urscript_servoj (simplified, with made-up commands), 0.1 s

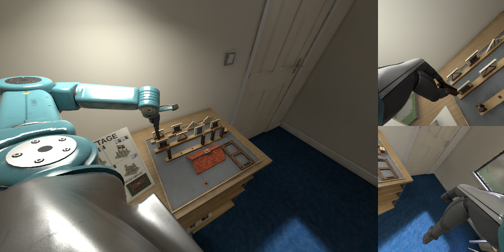R joints 76 52 -57 134 -122 100 -111, 429 -200 308, 0 0 -100, 100 0 0, 96, tips 15 -12 123, 21 106 124, 4 106 125. L joints 76 95 -83 131 51 -91 110, 336 485 205, -1 -5 -100, -34 -94 5, 4, tips 16 -32 124, 16 -58 125, 7 -45 63. Torso joints 373. Base. Head 43 41. Camera 108 57 617, 55 51 -66, 68 -73 0
right: servoj([1.3314, 0.9154, -1.0033, 2.3342, -2.1380, 1.7415, -1.9379])
right: rq_move(0)
right: set_thumb([0.015, -0.012, 0.123])
right: set_index([0.021, 0.106, 0.124])
right: set_middle([0.004, 0.106, 0.125])
left: servoj([1.3194, 1.6498, -1.4441, 2.2855, 0.8876, -1.5952, 1.9175])
left: rq_move(244)
left: set_thumb([0.016, -0.032, 0.124])
left: set_index([0.016, -0.058, 0.125])
left: set_middle([0.007, -0.045, 0.063])
set_torso([0.373])
set_base([0.000, 0.000, 0.0000])
set_head([0.7513, 0.7225])

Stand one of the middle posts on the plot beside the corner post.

right: servoj([1.3271, 0.9153, -1.0069, 2.3343, -2.1439, 1.7391, -1.9375])
left: servoj([1.3886, 1.8439, -1.5189, 2.2713, 0.9136, -1.4501, 1.7505])
left: rq_move(255)
left: set_thumb([0.017, -0.043, 0.120])
left: set_index([0.018, -0.047, 0.121])
set_torso([0.375])
set_head([0.7492, 0.7223])
